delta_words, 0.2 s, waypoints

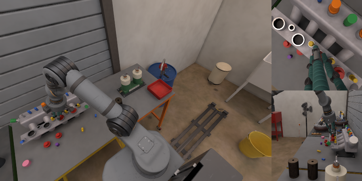R -529 729 403, -41 91 -1, -47 -20 86, 27. Base. Camera 1710, 0 76 65, 100 0 0

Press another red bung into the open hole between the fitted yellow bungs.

R left 1 tipaway 0 close 26 B500500500
